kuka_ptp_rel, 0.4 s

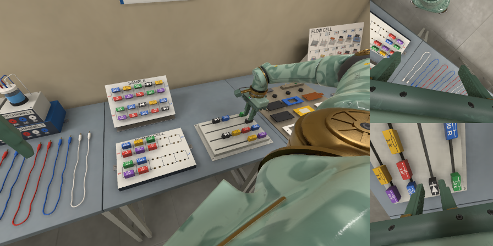R joints 82 93 -110 78 -102 71 -101, 283 -655 78, -1 0 -100, 90 -43 0, 28. L joints 139 25 -107 111 161 -98 106, 340 76 415, 0 0 -100, 0 100 0, 110. Torso joints 438. Base. Head -44 46. Camera 94 -56 596, 50 -48 -72, -69 -72 0

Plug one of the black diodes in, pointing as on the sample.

R: PTP_REL {A1 -1.23, A2 -0.81, A3 -0.99, A4 -3.94, A5 3.58, A6 -1.91, A7 -3.42}
